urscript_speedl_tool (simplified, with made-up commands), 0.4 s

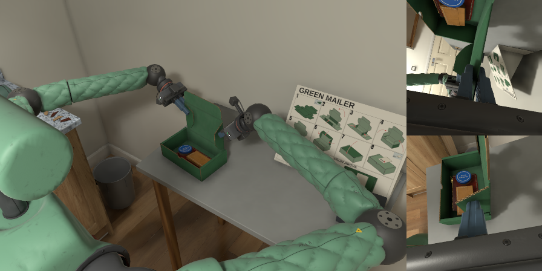R 6 840 1047, -55 67 49, 66 0 75, 0. L -122 844 1209, 63 47 -62, 70 0 71, 7. Base. Camera 1007, -5 63 78, 100 7 0

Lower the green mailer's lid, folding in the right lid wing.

right: speedl(in_tool([-0.015, -0.063, 0.036, -0.25, -0.16, -0.22]), a=5)
right: rq_move(255)
left: speedl(in_tool([0.007, -0.065, 0.007, -0.31, 0.02, 0.56]), a=5)
left: rq_move(242)
set_base([0.000, 0.000, 0.000])
